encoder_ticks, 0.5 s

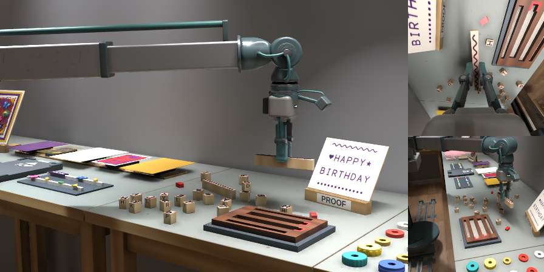R joints 55 92 269 269 0 -92 26, 620 -820 133, 0 0 -100, -99 -15 0, 11. Torso joints 635. Base. Camera -551 -1499 381, 78 61 -15, 61 -79 0
2676,3095,269,269,2048,1003,2348,11,635,0,0,2048

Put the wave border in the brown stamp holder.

2745,3091,267,267,2044,1007,2373,1,635,0,0,2048
